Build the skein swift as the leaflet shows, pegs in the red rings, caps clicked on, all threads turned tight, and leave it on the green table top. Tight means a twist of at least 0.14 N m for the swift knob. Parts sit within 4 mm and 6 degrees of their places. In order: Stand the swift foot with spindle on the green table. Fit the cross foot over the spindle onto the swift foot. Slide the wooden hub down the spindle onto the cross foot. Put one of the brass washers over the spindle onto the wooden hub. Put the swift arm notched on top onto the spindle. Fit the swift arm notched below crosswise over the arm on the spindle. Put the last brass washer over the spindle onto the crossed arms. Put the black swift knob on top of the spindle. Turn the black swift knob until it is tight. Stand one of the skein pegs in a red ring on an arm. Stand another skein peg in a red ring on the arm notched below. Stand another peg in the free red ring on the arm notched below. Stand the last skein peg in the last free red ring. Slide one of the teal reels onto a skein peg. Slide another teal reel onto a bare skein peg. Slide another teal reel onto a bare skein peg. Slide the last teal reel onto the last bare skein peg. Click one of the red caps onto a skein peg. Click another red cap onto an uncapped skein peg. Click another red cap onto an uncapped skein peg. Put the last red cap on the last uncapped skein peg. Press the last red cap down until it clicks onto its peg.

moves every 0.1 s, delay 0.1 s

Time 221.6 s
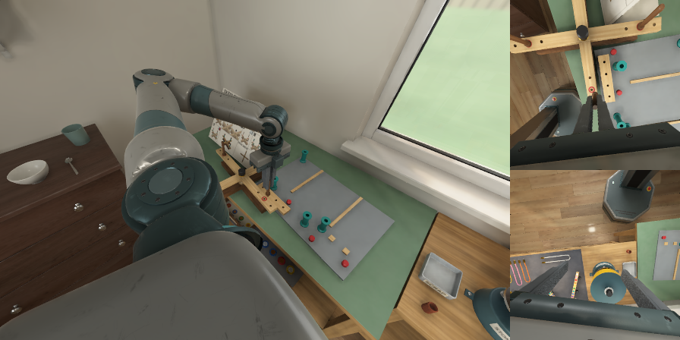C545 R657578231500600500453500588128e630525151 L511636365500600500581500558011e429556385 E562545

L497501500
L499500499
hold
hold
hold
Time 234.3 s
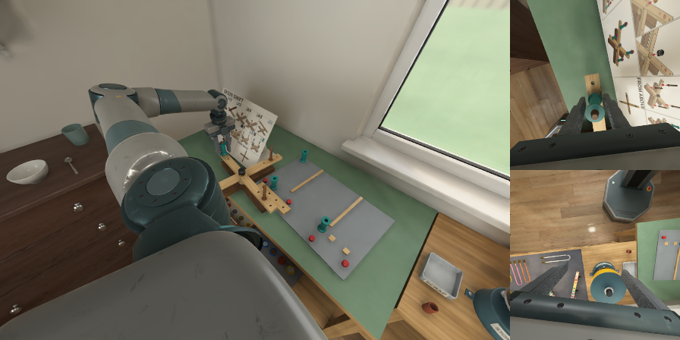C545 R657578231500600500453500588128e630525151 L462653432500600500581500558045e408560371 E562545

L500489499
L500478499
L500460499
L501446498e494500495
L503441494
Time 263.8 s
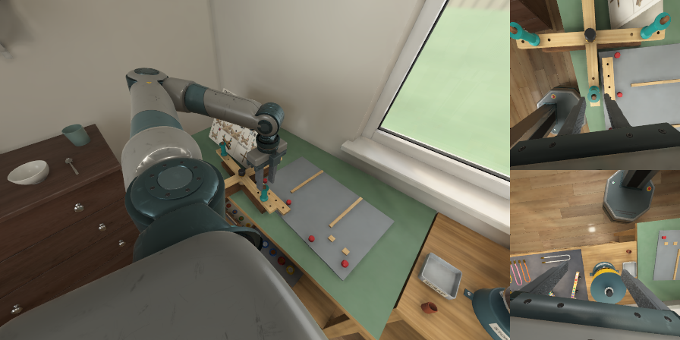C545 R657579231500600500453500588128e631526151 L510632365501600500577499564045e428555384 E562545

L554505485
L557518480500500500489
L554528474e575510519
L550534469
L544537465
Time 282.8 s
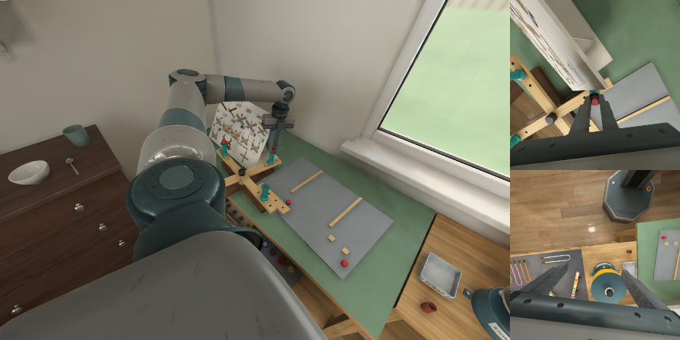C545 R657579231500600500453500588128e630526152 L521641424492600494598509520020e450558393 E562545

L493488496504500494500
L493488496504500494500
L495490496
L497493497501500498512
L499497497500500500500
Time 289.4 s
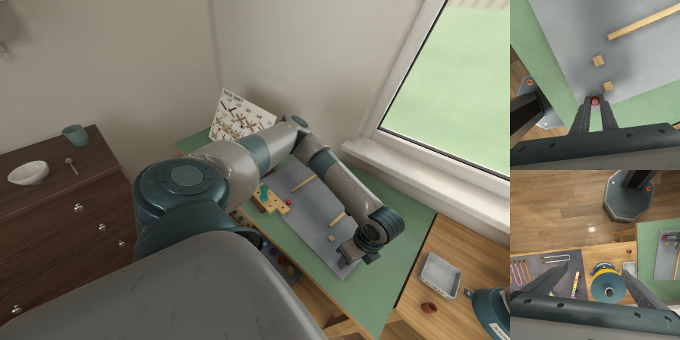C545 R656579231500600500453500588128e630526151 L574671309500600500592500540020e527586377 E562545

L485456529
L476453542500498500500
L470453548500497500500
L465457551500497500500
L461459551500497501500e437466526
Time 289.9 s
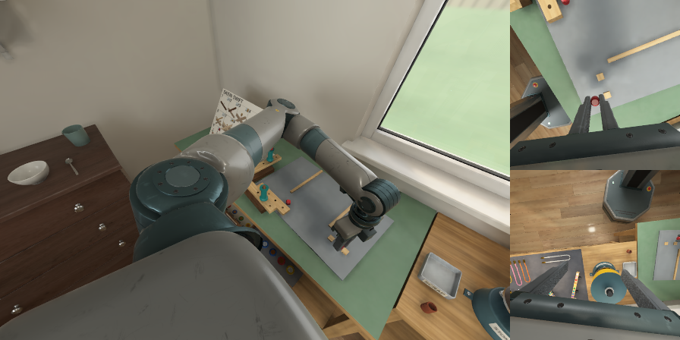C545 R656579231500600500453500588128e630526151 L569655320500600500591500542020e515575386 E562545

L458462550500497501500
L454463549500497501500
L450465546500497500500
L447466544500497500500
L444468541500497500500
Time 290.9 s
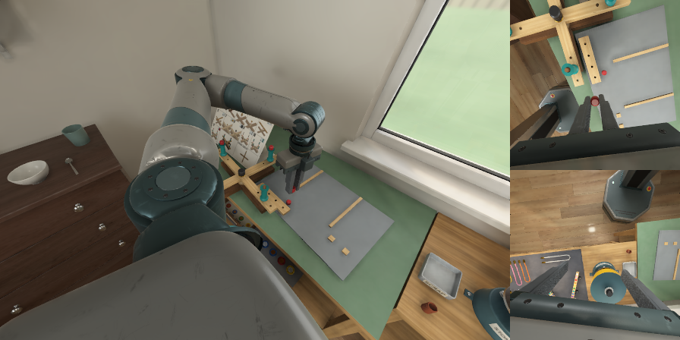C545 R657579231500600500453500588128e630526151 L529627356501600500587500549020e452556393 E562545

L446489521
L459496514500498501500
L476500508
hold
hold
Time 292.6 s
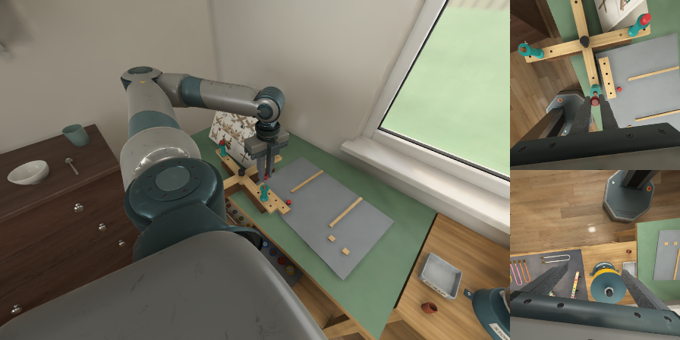C545 R657579231500600500453500588128e630526151 L509624365500600500585500552020e426554383 E562545

L500529499500500499500
L499526499
L499519499
L499514499501500500500
L500512499
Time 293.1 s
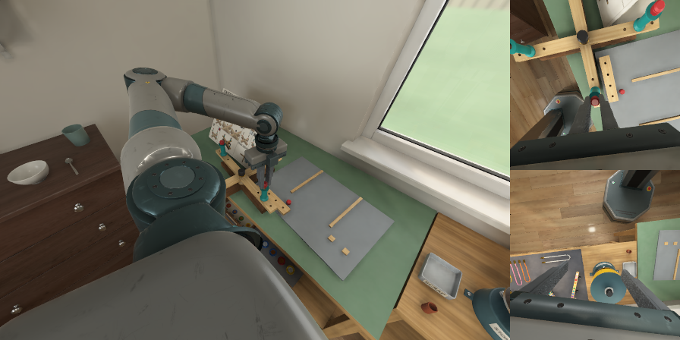C545 R657579231500600500453500588128e630526151 L509635365500600500585500552020e426555384 E562545

L500510498502500501500
L501509497503500502500
L502508496504500503500
L502509496505500503500
L502510496505500503500
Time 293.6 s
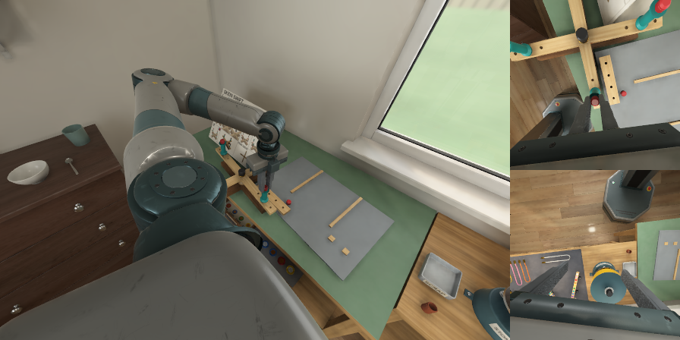C545 R657579231500600500453500588128e630526151 L509639364498600503585500552020e430556385 E562545

L501513497504500503500
L500515497504500503500
L499517498503500503500
L499516498
L498514500
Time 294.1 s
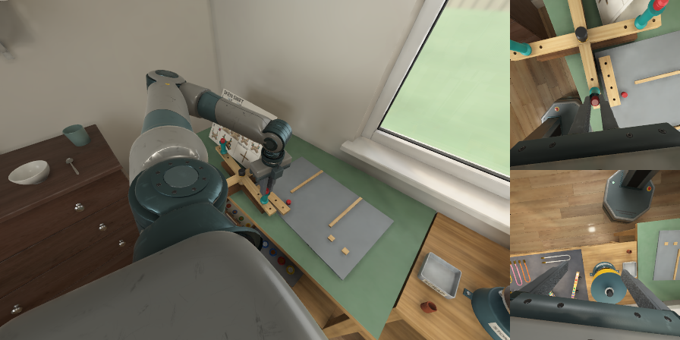C545 R657579231500600500453500588128e630526152 L510642364494599509585500552021e436558389 E562545

hold
hold
L497504502498500499500
L496498503497500498500
L495492504495500497500
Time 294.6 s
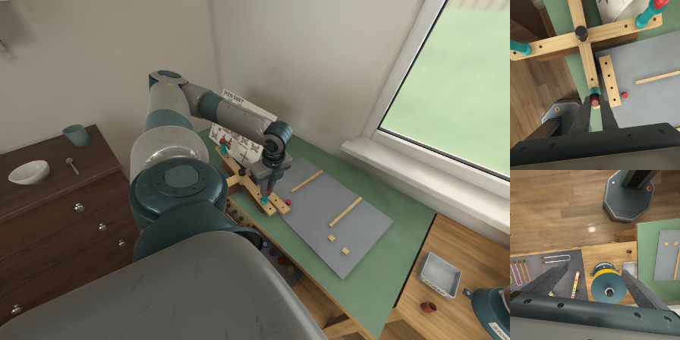C545 R657579231500600500453500588128e630526152 L510642364494599509585500552020e438558389 E562545

L495489505494500496500
L495487504494500495500
L495487504495500496500
L497490502497500497500
L498494501498500498512
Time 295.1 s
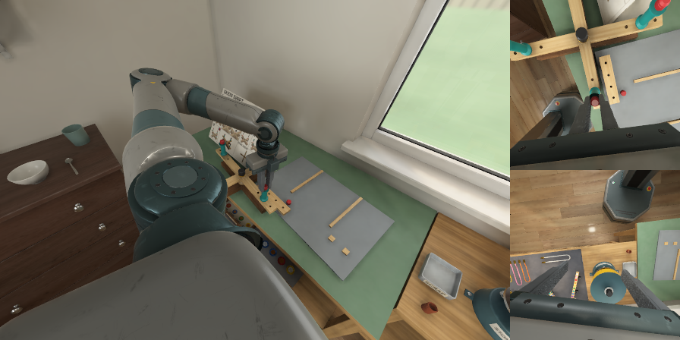C545 R657579231500600500453500588128e630526151 L509638365500600501585500552020e429555385 E562545

hold
L500499500500500500500
hold
hold
L499499499
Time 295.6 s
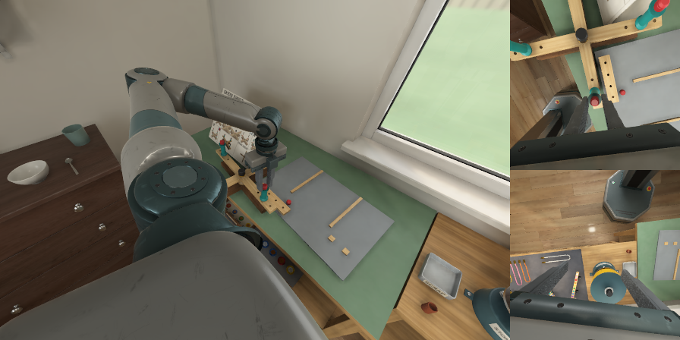C545 R657579231500600500453500588128e630526151 L509637365501600500585500552032e427555384 E562545

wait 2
L499490499
L500480499500499500500
L504468502500496500500
L508462506500491500500
L514468511500485500500
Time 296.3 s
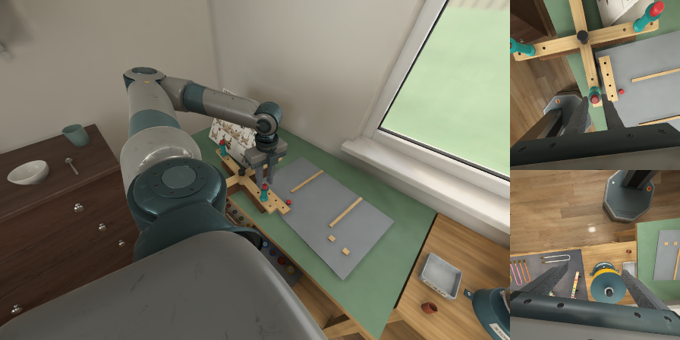C545 R657579231500600500453500588128e630526151 L509632365500600500585500553032e426554383 E562545

L519478515500480500500
L522492516500477500500
L523501516500476500500
L522508514500475500500
L521512513501475500500
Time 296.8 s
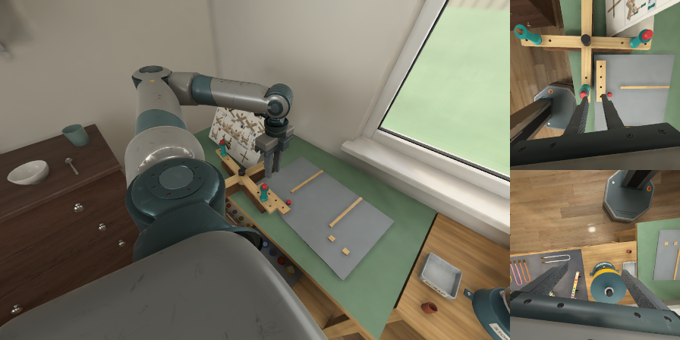C545 R657579231500600500453500588128e630526151 L516624371500600500568500573032e432554386 E562545

L520516510501475500500e523503510
L519519508501475500500e523502509
L517521507500475500500
L517522505500475500500
L515523504500475500500
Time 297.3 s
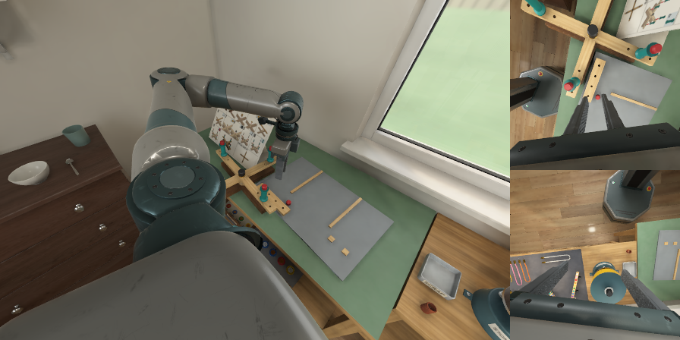C545 R657580231500600500453500588128e630526151 L525632376500600500538500592032e441556390 E562545

L515524502501475500500
L513525500501475500500
L512527498501475499500e520507505
L511528496500475499500e518507504
L510529494500475499500e519507504
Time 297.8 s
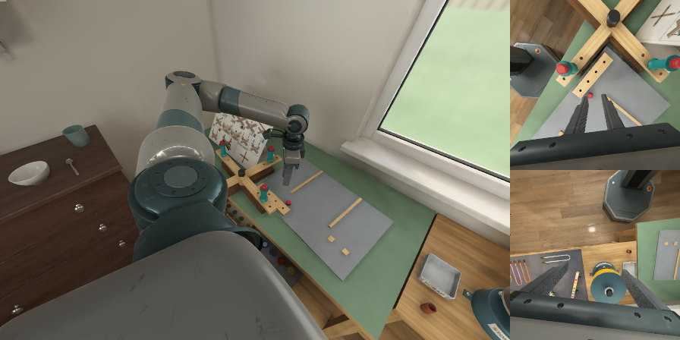C545 R657580231500600500453500588128e630526151 L531642377499600500504500600032e448559392 E562545

L509530492500474500500
L508532490500475500500
L507534489500475500500
L506535488500477499500
L504532489500480499500
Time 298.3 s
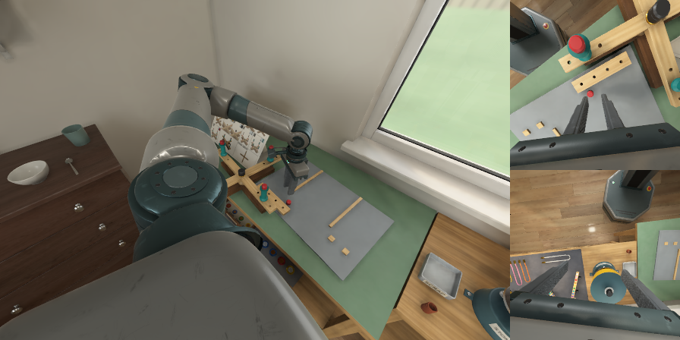C545 R657579231500600500453500588128e630526151 L534654374499600500469500595032e455562393 E562545

L502526491500486499500
L501516494500491500500
L500508497
hold
hold
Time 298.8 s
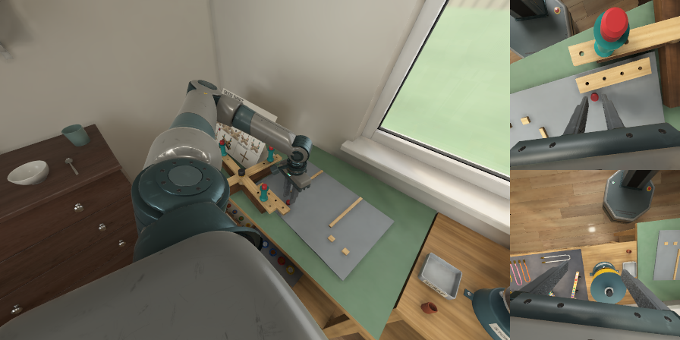C545 R657579231500600500453500588128e630526151 L536664371500600500451500587032e459567394 E562545

L499499499
hold
L499503499
L500511499
L501517499
L501519499
L500514500
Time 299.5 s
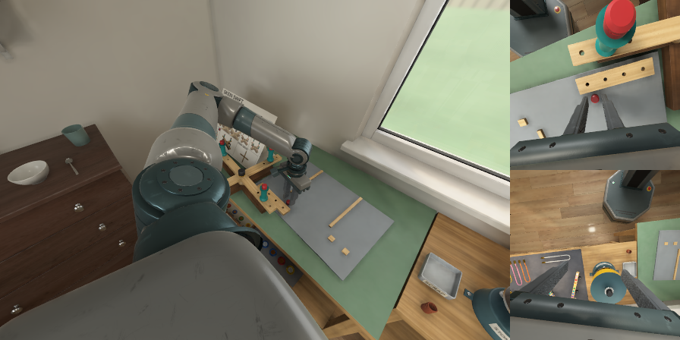C545 R657579231500600500453500588128e630526151 L536667371500600500450500587032e461568394 E562545

L499508499
hold
hold
L500499499501500500477
hold
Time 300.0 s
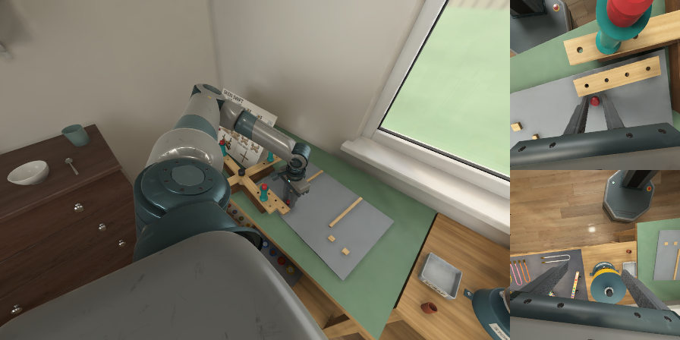C545 R657579231500600500453500588128e630526151 L536671371500600500450500587032e462569393 E562545

hold
hold
hold
hold
L499490500
L499478500
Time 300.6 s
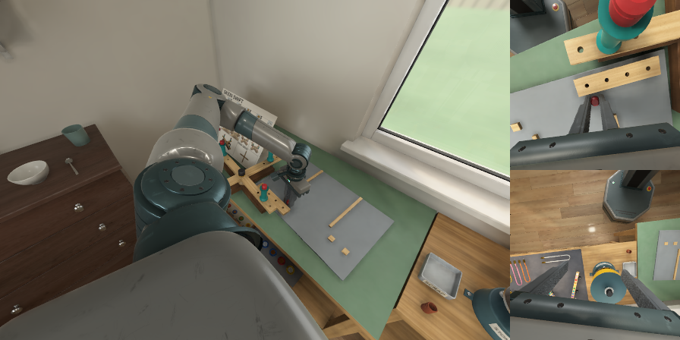C545 R657579231500600500453500588128e630526151 L536671371500600500450499587020e462569394 E562545

L496459501500501499500
L491445503
L483436507499502500500
L474434511499503501500
L465438515500505501500
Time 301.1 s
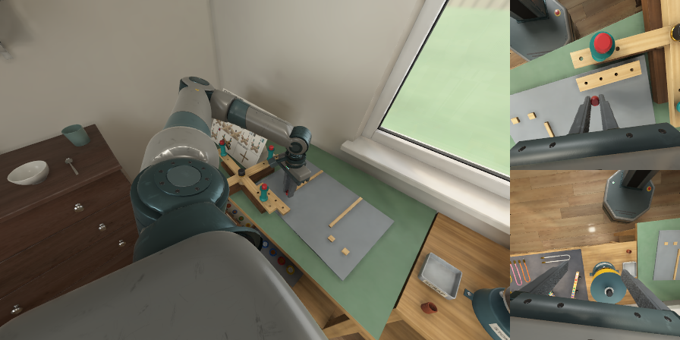C545 R657579231500600500453500588128e630526151 L533653372501600500452500588020e455564393 E562545

L456443517500506501500
L448449518500506500500
L442454516500507500500
L438460514500507500500e436489471
L435466511500508501500e436493466
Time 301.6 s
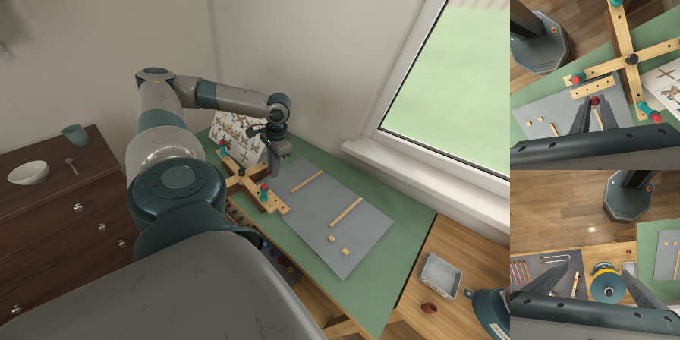C545 R657579231500600500453500588128e630526151 L514632379501600500459500591020e432555386 E562545

L432472508500508501500e437497461
L429476504500508501500e438498455
L428480499500508501500e438499450
L426484494500509501500e439500444
L426488490500509501500e443500440
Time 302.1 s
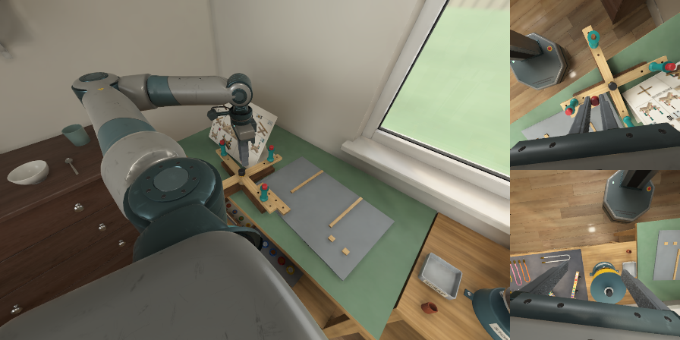C545 R657579231500600500453500588128e631526151 L487621382501600500470500595020e405553369 E562545

L427493486500508501500e447499436
L429499483500508500500e450499431
L433504481500507500500e456500431
L446510483500506500500e469500444
L462513487500504501500e479503461
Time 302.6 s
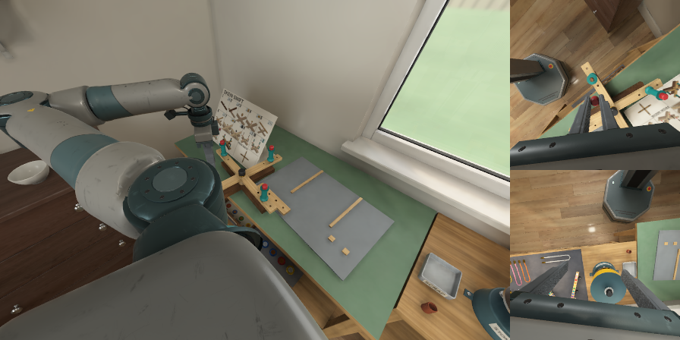C545 R657579231500600500453500588128e631526151 L459620377501600500481500598020e383553342 E562545

L480511492e490502481
L491506496
hold
hold
hold
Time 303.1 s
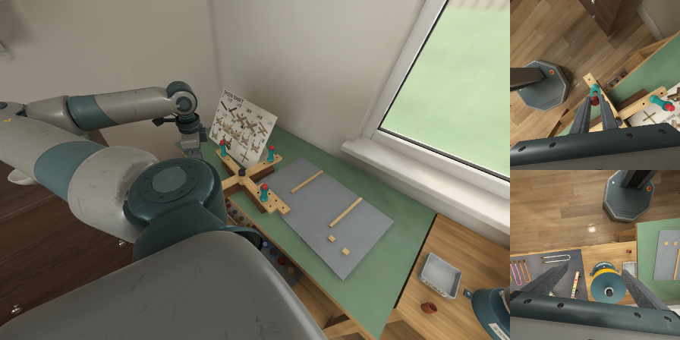C545 R657579231500600500453500588128e631526151 L451624375500600500484500599020e378554332 E562545

L499507499
L499516500
L499525500
L499529500e500508501
L499526499e500508501
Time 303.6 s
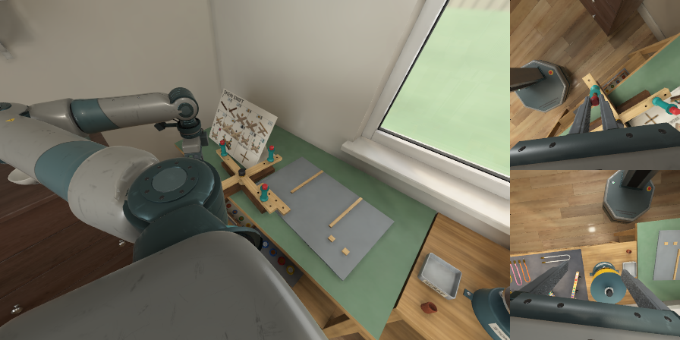C545 R657579231500600500453500588128e631526151 L451629375500600500483500599020e378554333 E562545

Re500502500 L499520499e501508501
L500514499
L499512499500500499500
L499510499501500498500
L497509498502500497500
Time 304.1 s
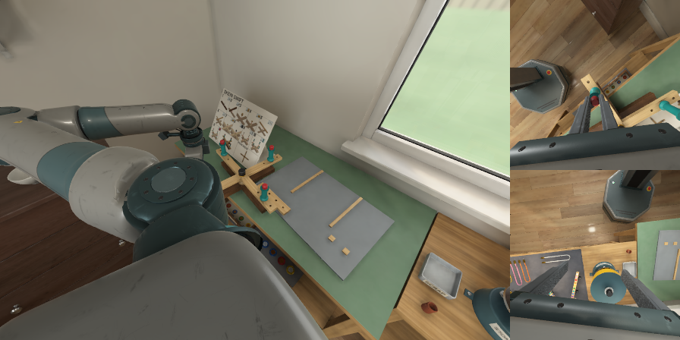C545 R657579231500600500453500588128e631526151 L451637375500600500483500599020e378557333 E562545

L497508497503500496500
L497508497503500496500
hold
L498503498
L499502499
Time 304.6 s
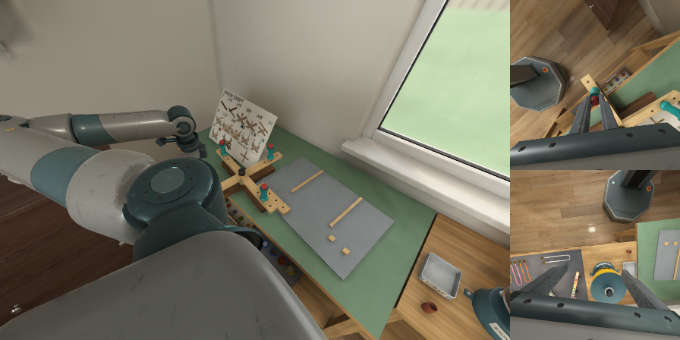C545 R657579231500600500453500588128e631526152 L450639375505600503483498599020e376558328 E562545

hold
L499501499500500500500
hold
hold
L500499499499500501500
